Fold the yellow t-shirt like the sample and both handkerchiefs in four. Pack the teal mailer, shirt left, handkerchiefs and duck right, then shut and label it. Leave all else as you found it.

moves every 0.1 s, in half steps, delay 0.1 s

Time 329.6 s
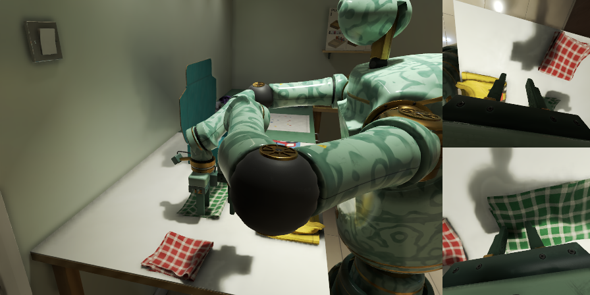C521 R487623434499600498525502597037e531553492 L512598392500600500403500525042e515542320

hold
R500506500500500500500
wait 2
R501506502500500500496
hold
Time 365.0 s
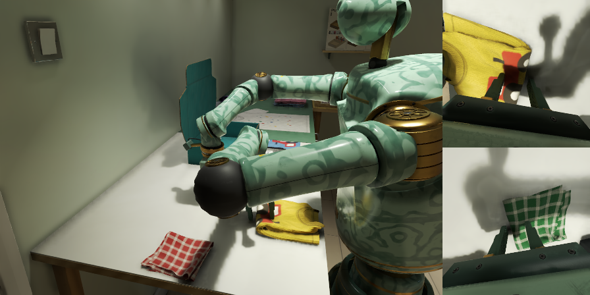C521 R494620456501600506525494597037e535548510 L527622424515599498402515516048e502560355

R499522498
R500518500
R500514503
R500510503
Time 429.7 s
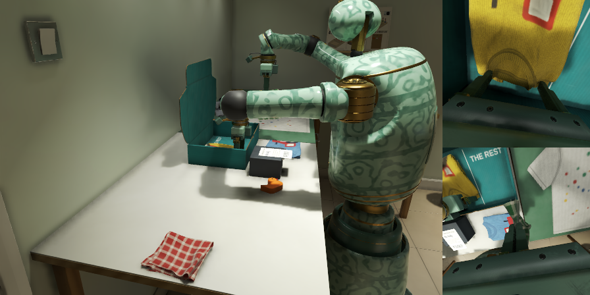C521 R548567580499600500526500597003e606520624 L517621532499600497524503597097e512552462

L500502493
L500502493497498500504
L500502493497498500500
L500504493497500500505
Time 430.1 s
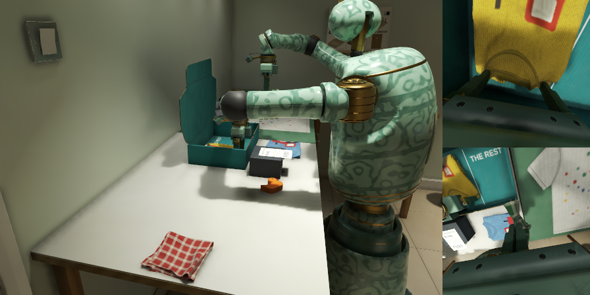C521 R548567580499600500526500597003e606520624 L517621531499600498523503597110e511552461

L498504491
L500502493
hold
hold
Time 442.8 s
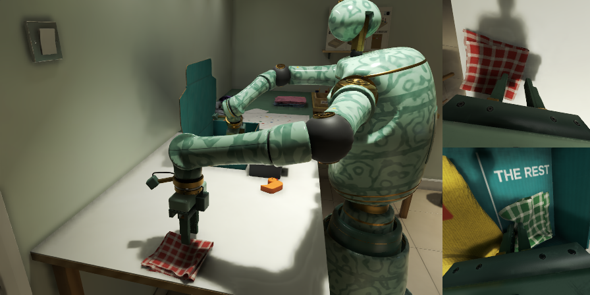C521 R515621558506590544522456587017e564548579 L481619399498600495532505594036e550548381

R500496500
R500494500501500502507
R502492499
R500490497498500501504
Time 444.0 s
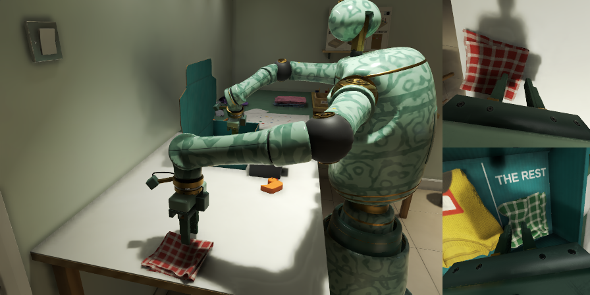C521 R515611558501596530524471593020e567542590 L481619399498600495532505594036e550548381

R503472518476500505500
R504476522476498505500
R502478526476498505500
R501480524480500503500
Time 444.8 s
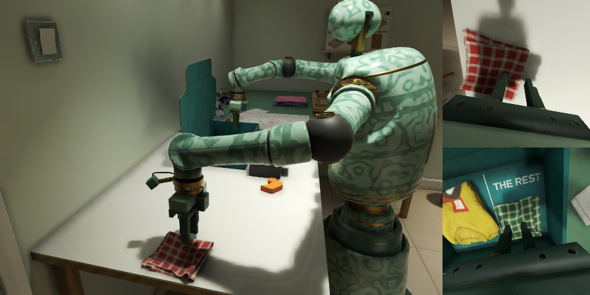C521 R515602566495600502524499597020e577542607 L481619399498600495532505594036e550548381

hold
hold
L503500500
L503512500
L502524499
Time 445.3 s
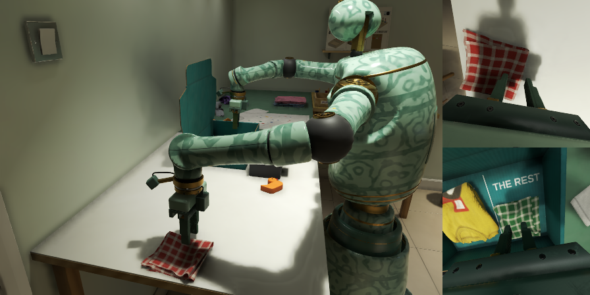C521 R515602567495600501524500597020e578543607 L481620399498600495533505594036e550548381

L502522499
L503514500
L503510500
L502508499500502500500
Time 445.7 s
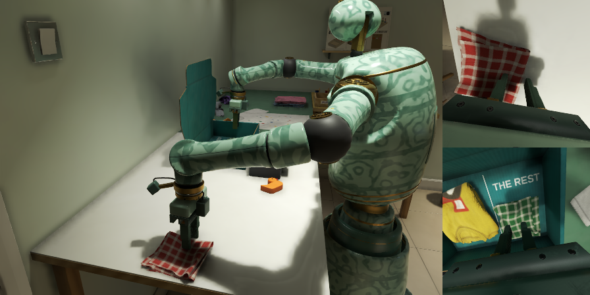C521 R515602567495600501524500597020e577543607 L481623399498600495532506594035e549549381

L502506499
hold
L502504499
hold
hold
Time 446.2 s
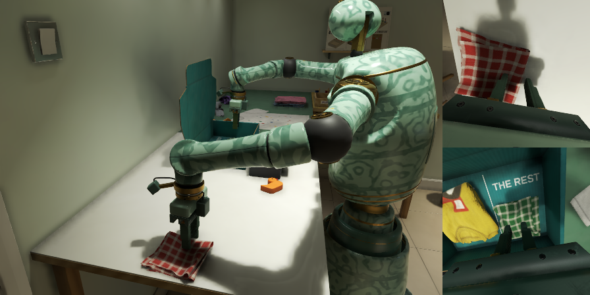C521 R515602567495600501524500597020e577543607 L481623399498600495533506594036e549549381

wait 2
L502504499500500500495
hold
L500504497502500499496
L499504496
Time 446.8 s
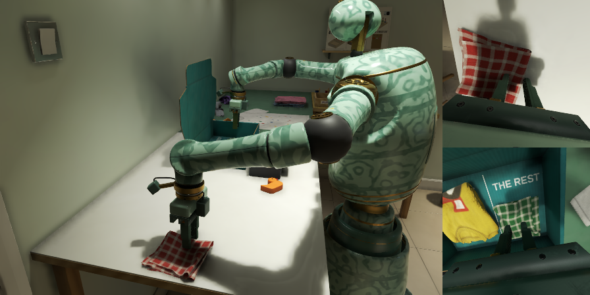C521 R515602567495600501524500597020e577543607 L481623399498600495533505594027e549549381

L501504494500500500496
L501504494
L501504494500500500497
hold
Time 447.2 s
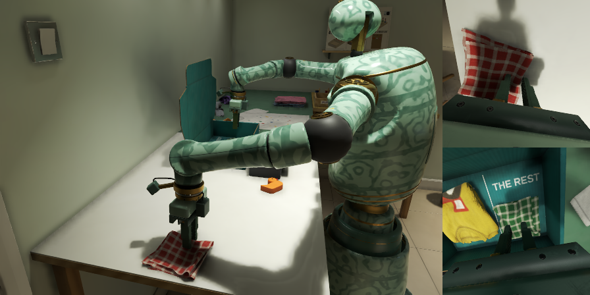C521 R515602567495600501524500597020e578543607 L481623398498600495533506594021e549549381

L499504496502500499496
L500504493
L500504493500500500496
hold
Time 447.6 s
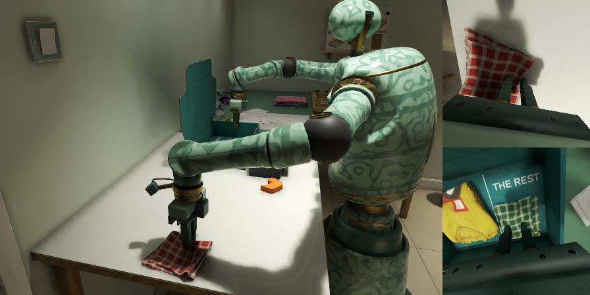C521 R515602567495600501524500597020e577543607 L480623397498600495533505594014e549549381

L501506494500500500497
hold
L501504494499500498497
L500504493
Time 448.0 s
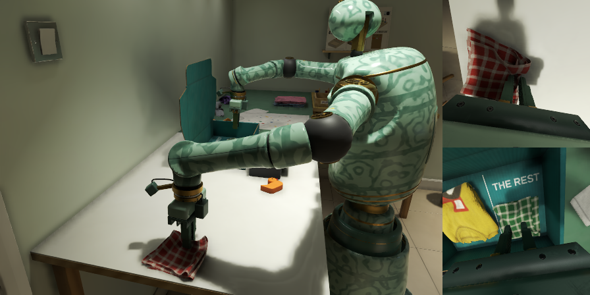C521 R515602567495600501524500597020e578543607 L480623397498600495533505594009e549549381

L500504493500500500497
L500506493
L500506493500500500503
L501504494
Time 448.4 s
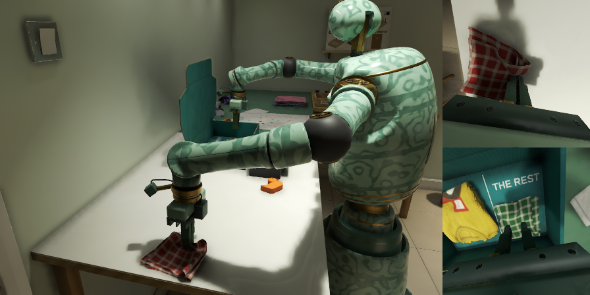C521 R515602567495600501524500597020e578543607 L480623396498600495533505594004e549549381

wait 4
L500506497
hold
hold
L502504496
hold
hold
hold
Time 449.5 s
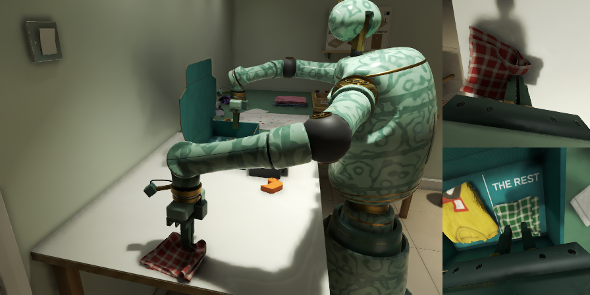C521 R515602567495600501524500597020e577543607 L480623396498600495533505594004e549549381

L502506499
hold
hold
L500504497
hold
hold
hold
hold
L502506499
hold
hold
L503504498
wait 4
L500506497
hold
L502504499
hold
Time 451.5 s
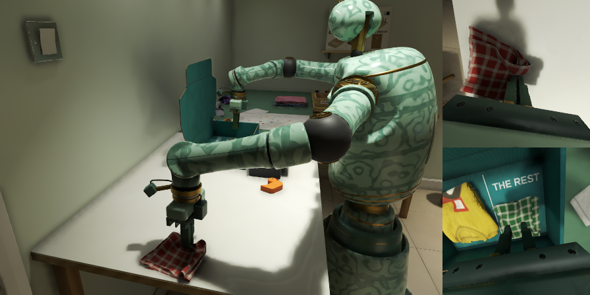C521 R515602567495600501524500597020e578543607 L480623396498600495533505594004e549549381

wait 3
L503506498
hold
hold
L500504497
hold
hold
L503506498
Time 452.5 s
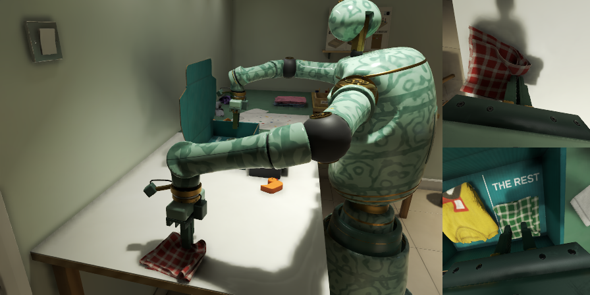C521 R515602567495600501524500597020e577543607 L480623396498600495533505594004e549549381

hold
hold
L502504499
hold
hold
L503506498
hold
hold
L502504499
hold
hold
L503506498
hold
hold
L502504499
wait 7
L500500500
hold
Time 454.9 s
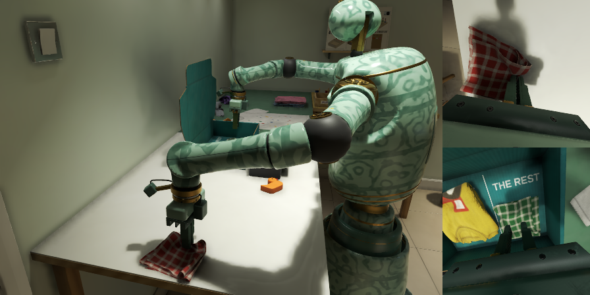C521 R515602567495600501524500597020e577543607 L480623396498600495533505594003e549549381

L500500500500500500495
L502500499
L502500499500500500507
hold
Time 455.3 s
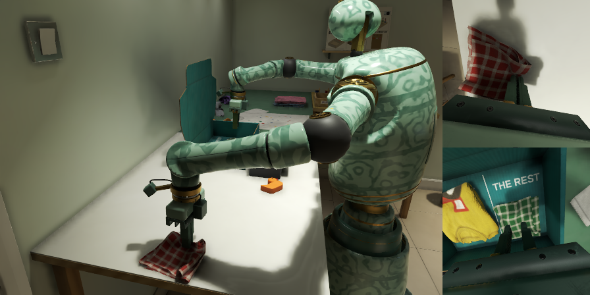C521 R515602567495600501524500597020e577543607 L480623396498600495534505594003e549549381

L502500499500500500497
hold
hold
hold
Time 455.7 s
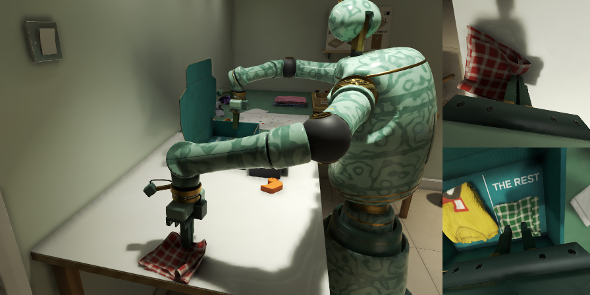C521 R515602567495600501524500597020e577543607 L480623396498600495533505594003e549549381

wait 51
L502500499
L503498498
L502490496498498501500
L499480496
L499472496496500501500
L498466494496500501500
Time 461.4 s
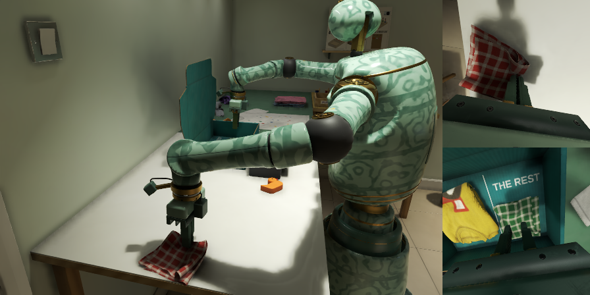C521 R515602567495600501524500597020e577543607 L480620395498600494533506594003e550548381

L498460491
L498458491502498499500
L497456490503498498500
L496456488504500499500
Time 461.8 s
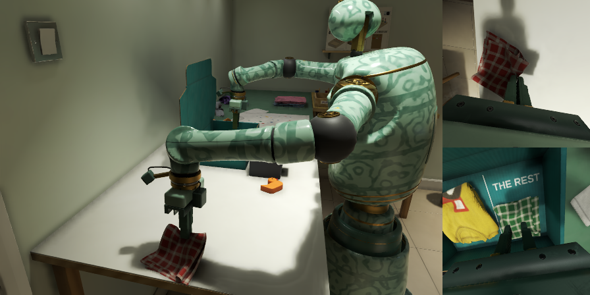C521 R515602567495600501524500597020e577543607 L479611393498600494532507595003e551548380

L496456488504500499500
L496456488503500498500
L496456491503498498500
L496456495
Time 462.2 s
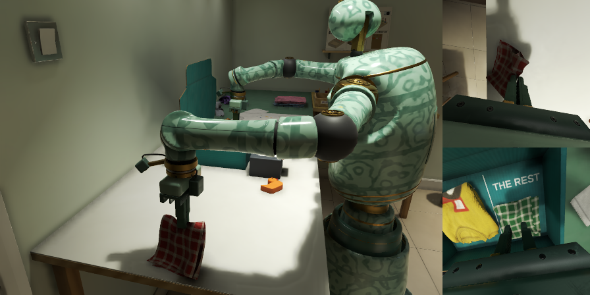C521 R515602567495600501524500597020e577543607 L478603391499600497532504595003e550547380

L499454496502498499500
L499452496
L498454497502500499500
L499460498503500498500
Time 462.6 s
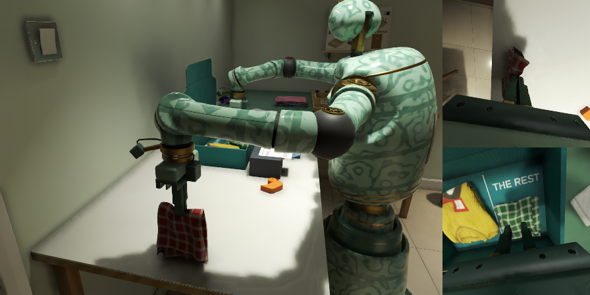C521 R515602567495600501524500597020e577543607 L478593390499600498531502595003e549546381

L499466498
L500472497500498500500
L500480500
L500488500
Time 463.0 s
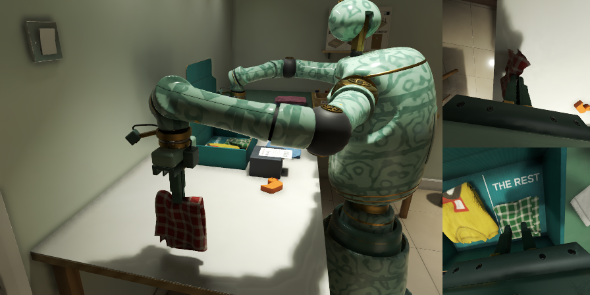C521 R515602567495600501524500597020e577543607 L477586390500600500530501595003e548545381

L500496500502500499500
hold
L503498500500500500500
L503498500
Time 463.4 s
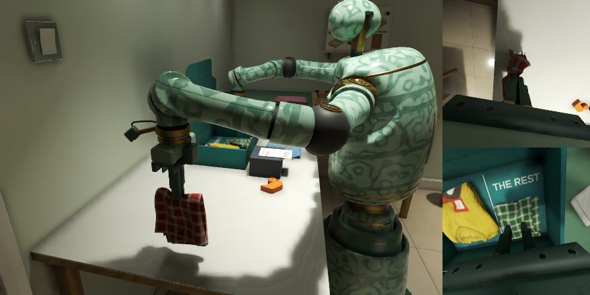C521 R515602567495600501524500597020e577543607 L477586390500600500530500595003e548545382

hold
hold
hold
hold
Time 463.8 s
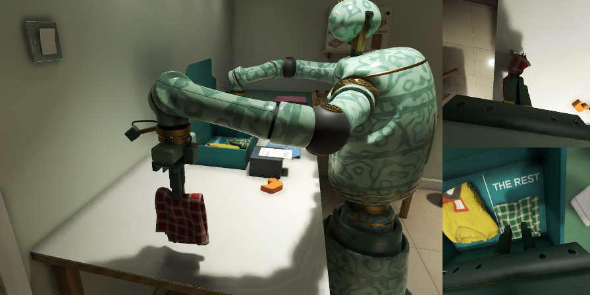C521 R515602567495600501524500597020e577543607 L477586390500600500530500595003e548545382

hold
hold
hold
hold
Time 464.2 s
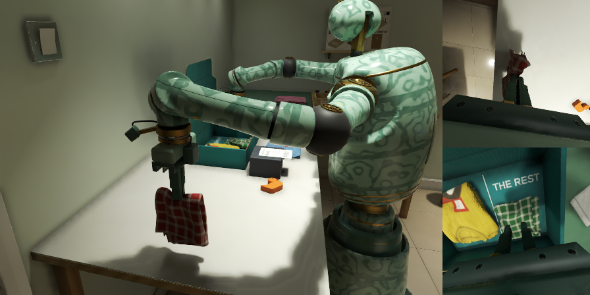C521 R515602567495600501524500597020e577543607 L477586390500600500530500595003e548545382

hold
hold
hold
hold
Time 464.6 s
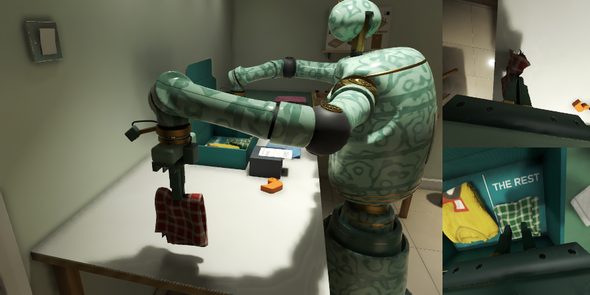C521 R515602567495600501524500597020e577543607 L477586390500600500530500595003e548545382

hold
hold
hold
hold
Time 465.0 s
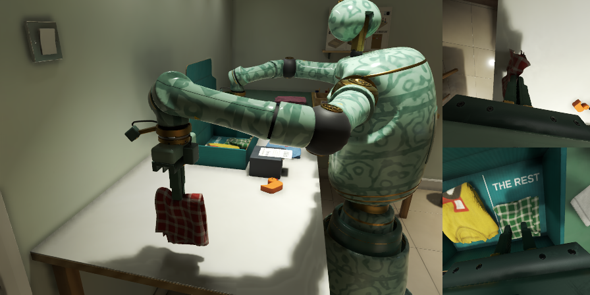C521 R515602567495600501524500597020e577543607 L477586390500600500530500595003e548545382

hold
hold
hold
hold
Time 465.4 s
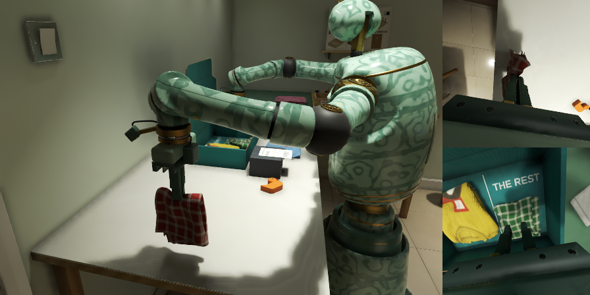C521 R515602567495600501524500597020e577543607 L477586390500600500530500595003e548545382

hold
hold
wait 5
R502496499 L502496503
R503492500 L502494509
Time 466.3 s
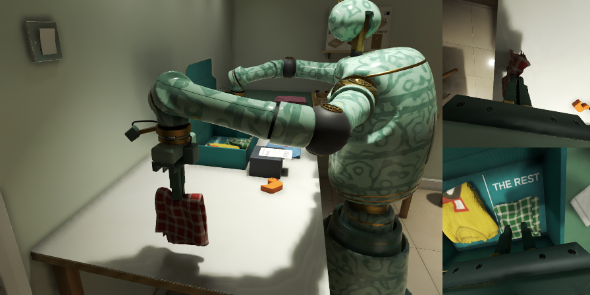C521 R515602567495600501524500597020e577542607 L478585390500600500530500595003e548545382

R504488502 L504490519
R506484505 L508486527501500502500
R509478508 L510482537503498500500
R510474510 L512478546
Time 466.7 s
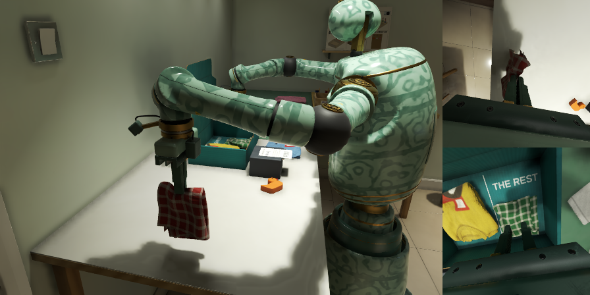C521 R516598568495600501524500597020e579540608 L479582397500600501529499596003e548545382

R515472514 L512476556503498500500
R519470518 L513476560
R521470522498500501500 L514476562503498500500
R522472523 L516478561
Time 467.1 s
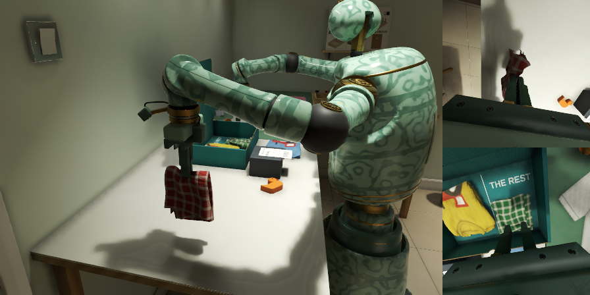C521 R519593571494600501524500597020e582537612 L481578408499600502528498596003e547544382

R527474530494500502500 L516480561503498500500
R532474539492500503500 L516482561
R538474547492500503500 L514484562504500499500
R541476552492500503500 L514486562
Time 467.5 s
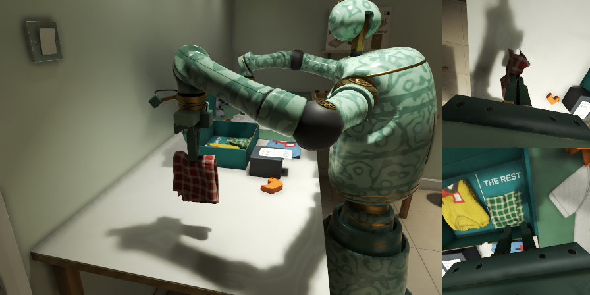C521 R526588579492600497523505597020e592535620 L484574421499600504527497596003e544543384

R543478553492500503500 L515488564503498500500e484490509
R544478555494500505500 L515488564503498500500e483488510
R544482552494500505500 L517486562e481488514
R542488549492500503500 L517488562503500500500
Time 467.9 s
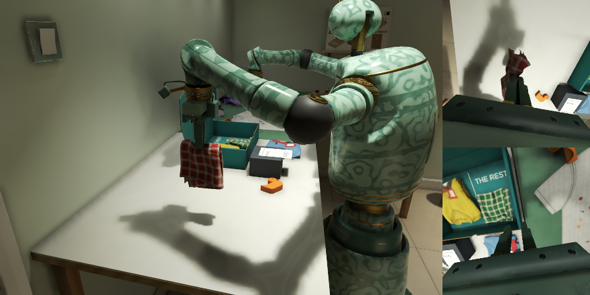C521 R536583592487599491523511597020e606536628 L488572436499600505526495596003e541541387

R535490544492500503500 L514488565503498500500
R533492540494500505500 L515488564503498500500
R534496539494500505500 L517490565504500499500
R536496541494500505500 L517492565503500500500
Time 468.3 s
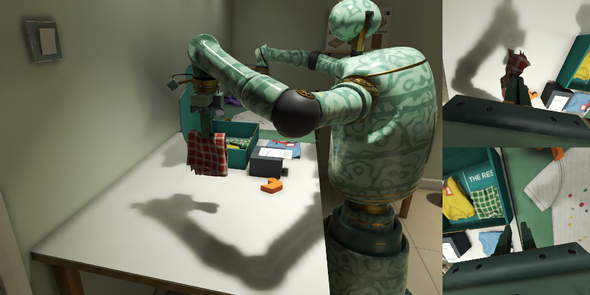C521 R542582600484598487522516596020e618538633 L490570448498600507525494596003e535539392

R534496539495500504500 L517490565503498500500
R533496538495500504500 L517490565503498500500
R531498534495500504500 L515492564
R528498531494500505500 L515494564503500500500
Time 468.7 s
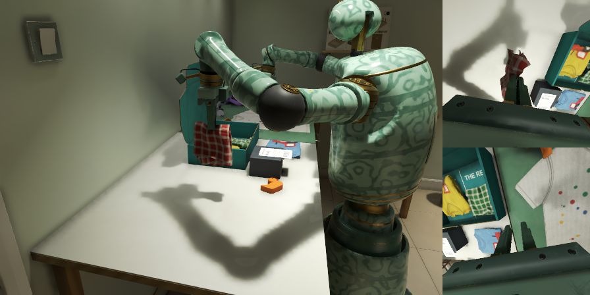C521 R549581609481597483522521595020e628540636 L494568464498600508524492597003e529538398

R525498526494500505500 L515496564504500502500e474492535
R520498520495500504500 L515496564e477488532
R511498512495500504500 L515496564504498499500e475496536
R505498506 L515498564504498499500e474498539
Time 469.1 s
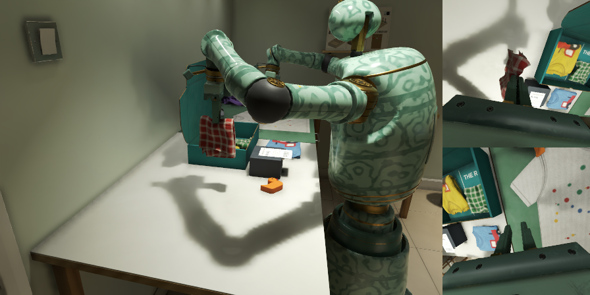C521 R553581613477595479521526594020e635542637 L497567477498599511523490597003e524536406

L515500564e474500542
R503500500 L515498564503500500500
L515498564506500501500
R503498500 L514498562506500501500
